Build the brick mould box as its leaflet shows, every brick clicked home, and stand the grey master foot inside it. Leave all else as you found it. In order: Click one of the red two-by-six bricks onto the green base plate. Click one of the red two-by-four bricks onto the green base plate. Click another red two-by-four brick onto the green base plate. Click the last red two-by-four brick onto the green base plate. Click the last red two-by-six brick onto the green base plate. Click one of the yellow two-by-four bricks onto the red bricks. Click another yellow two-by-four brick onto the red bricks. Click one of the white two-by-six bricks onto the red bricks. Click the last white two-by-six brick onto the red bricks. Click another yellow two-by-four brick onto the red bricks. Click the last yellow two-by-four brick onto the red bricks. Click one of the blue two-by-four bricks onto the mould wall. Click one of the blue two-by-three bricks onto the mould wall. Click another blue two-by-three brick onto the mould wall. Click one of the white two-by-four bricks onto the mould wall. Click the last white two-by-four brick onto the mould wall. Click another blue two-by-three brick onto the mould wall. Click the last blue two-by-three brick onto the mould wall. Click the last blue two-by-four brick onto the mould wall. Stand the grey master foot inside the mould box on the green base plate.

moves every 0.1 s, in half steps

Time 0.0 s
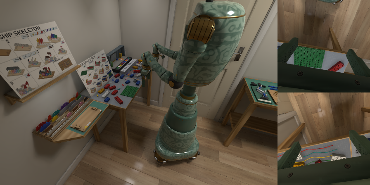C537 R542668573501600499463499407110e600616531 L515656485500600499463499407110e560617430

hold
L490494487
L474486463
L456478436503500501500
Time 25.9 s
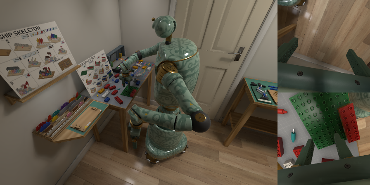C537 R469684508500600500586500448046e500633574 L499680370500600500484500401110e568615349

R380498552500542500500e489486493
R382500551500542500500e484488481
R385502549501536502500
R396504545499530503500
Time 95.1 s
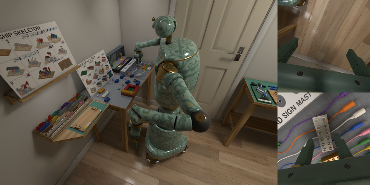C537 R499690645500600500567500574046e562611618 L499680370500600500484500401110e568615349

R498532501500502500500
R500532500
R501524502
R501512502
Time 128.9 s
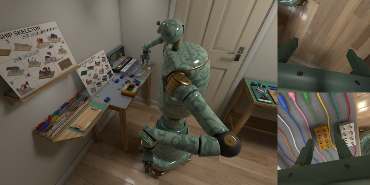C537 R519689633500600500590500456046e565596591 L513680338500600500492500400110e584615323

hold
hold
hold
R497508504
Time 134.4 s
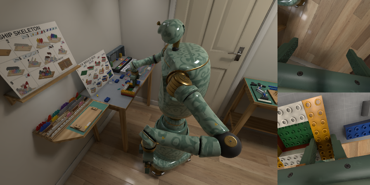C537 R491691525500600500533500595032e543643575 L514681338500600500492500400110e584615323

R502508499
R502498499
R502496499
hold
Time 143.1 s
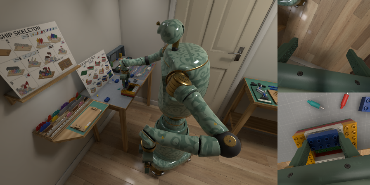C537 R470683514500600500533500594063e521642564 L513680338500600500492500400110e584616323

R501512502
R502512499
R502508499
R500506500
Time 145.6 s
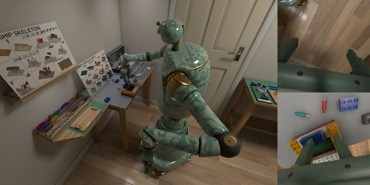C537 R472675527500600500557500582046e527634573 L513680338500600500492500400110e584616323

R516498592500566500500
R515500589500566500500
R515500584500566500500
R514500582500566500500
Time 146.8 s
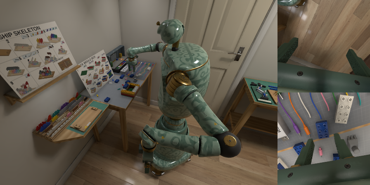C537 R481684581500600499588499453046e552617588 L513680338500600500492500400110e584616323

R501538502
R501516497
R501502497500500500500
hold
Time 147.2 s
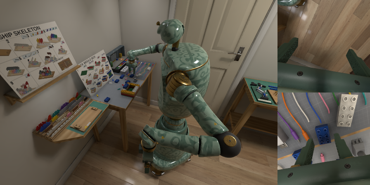C537 R481689581500600500586500450046e552619588 L513680338500600500492500400110e584616323

hold
hold
R500508500
R498518501
R498528501500502500500
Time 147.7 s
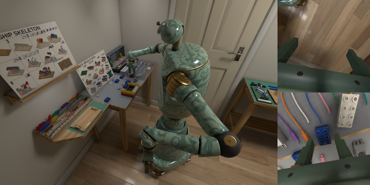C537 R481691581500600500587500450046e552620588 L513680338500600500492500400110e584616323

R500534500
R501528502
R500518500
hold
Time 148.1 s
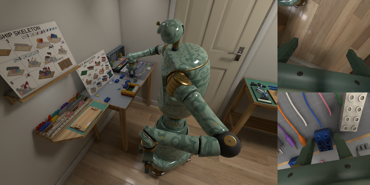C537 R481697581500600500586500449046e551623586 L513680338500600500492500400110e584616323

hold
R500498500500500500460
R502500499500500500460
R502500499500500500469
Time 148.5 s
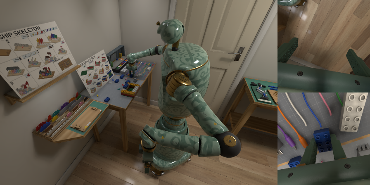C537 R481697581500600500586500449031e551623586 L513680338500600500492500400110e584616323

hold
R500500500
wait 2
R499476498
R499448489
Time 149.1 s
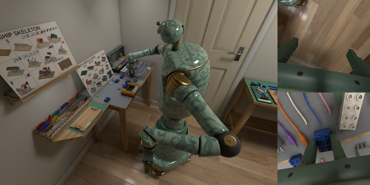C537 R480693581500600500586500449031e551623587 L513680338500600500492500400110e584616323

R498424465500496500500
R495416436500492500500
R490434407499488498500
R487464386499486498500
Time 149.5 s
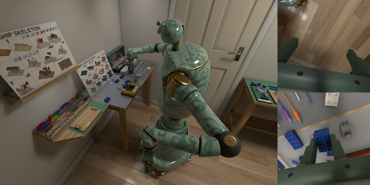C537 R479678564500600500589500455031e549619588 L514680338500600500492500400110e584616323

R484486376499486498500
R485496378500486500500
R485500383498488501500e439544463
R487500391498490501500e440540460
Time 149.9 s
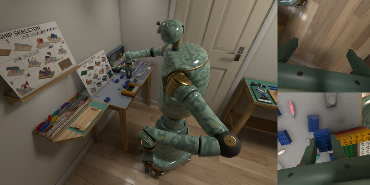C537 R476677538500600500593500464031e536627581 L513680338500600500492500400110e584615323

R491500418500492500500
R495500449
R498498474
hold
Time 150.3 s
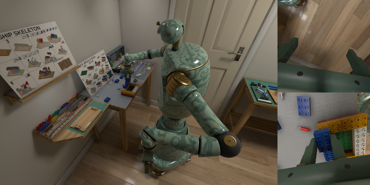C537 R474677528500600501594500466031e529631576 L513680338500600500492500400110e584616323

hold
hold
R502510504499500498500
R504518505
R503526501
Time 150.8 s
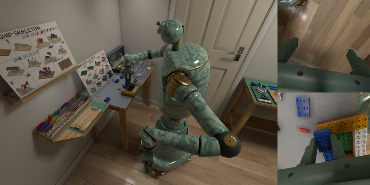C537 R475679528501600500594499466031e529632576 L513680338500600500492500400110e584616323

R501530497
R501524497
R499516498
R499510498
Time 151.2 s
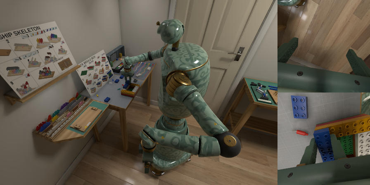C537 R475685528501600500594499467031e530635575 L513680338500600500492500400110e584616323

R500506500
R502512499
R500518500
R500524500
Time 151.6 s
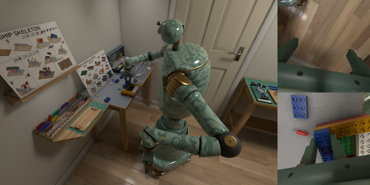C537 R475685528500600500594500467031e530635574 L514680338500600500492500400110e584615323

R500524500
R501524502
R501522502
R503510501
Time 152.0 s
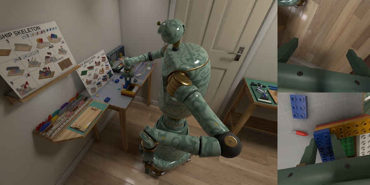C537 R475686528500600500594500467031e530636574 L514681338500600500492500400110e584616323

R503500501
R502498499
hold
hold
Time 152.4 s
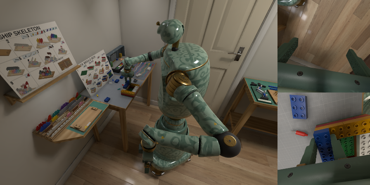C537 R475686528500600500594500466031e530635574 L513680338500600500492500400110e584616323

hold
hold
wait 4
R500498500500500500510
hold
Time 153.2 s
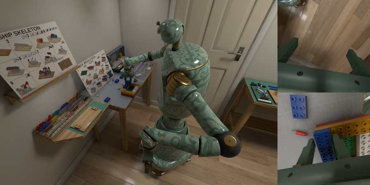C537 R475686528500600500594500466041e530635574 L513680338500600500492500400110e584616323

hold
hold
R502484499
R499456498
R480444478500500500505
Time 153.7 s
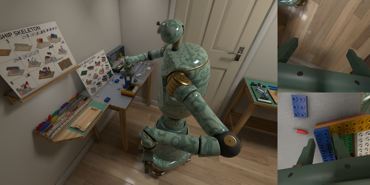C537 R475681528500600500594500467041e529633575 L513680338500600500492500400110e584616323

R450454440
R425472410500502500500e404508427
R414488402500504500500e406512408
R412496398e412508398
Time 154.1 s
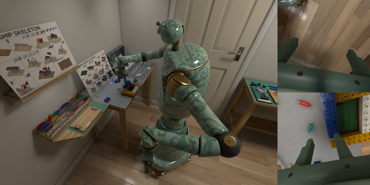C537 R463675513501600500594499466046e511633561 L513680338500600500492500400110e584616323

R413500396499504503500
R413500396
R411500396499504503500
R421518407
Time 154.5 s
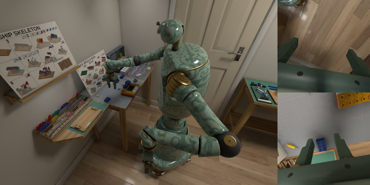C537 R441675488501600500593499463046e495631535 L513680338500600500492500400110e584616323

R439548430499502503500
R461564457
R485562483
R496544497
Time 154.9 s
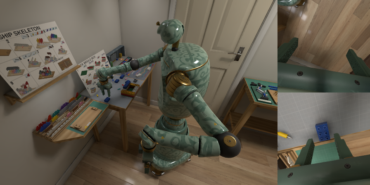C537 R432686477501600500593499462046e492632518 L513680338500600500492500400110e584616323

hold
hold
R501500502
hold
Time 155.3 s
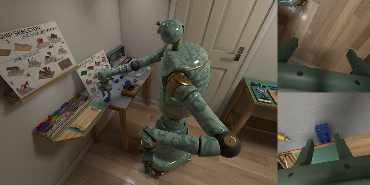C537 R432689477500600500593500462046e492634518 L513680338500600500492500400110e584616323

hold
R500508500
R500518500500502500500
R500528500
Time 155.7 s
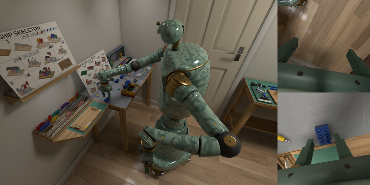C537 R432691477500600500592500462046e493634518 L513680338500600500492500400110e584616323

R501532502
R503526501
R501516502
R500506500
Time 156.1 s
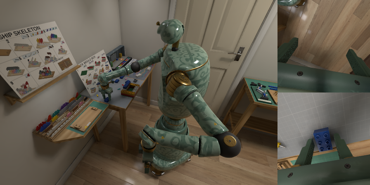C537 R432696477500600500592500461046e493636516 L513680338500600500492500400110e584616323

hold
hold
R500498500500500500460
R500498500500500500460
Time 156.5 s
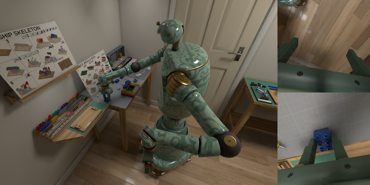C537 R432697477500600500592500461031e493636516 L513680338500600500492500400110e584616323

R500498500500500500466
hold
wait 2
R504474503
R511446508
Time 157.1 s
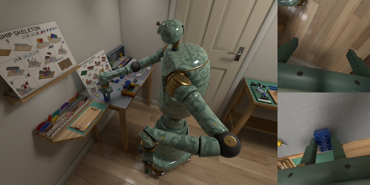C537 R432693478499600500592500461031e493636517 L513680338500600500492500400110e584616323

R534424524500498500500
R560416540
R582438558501496497500
R599466570501494497500
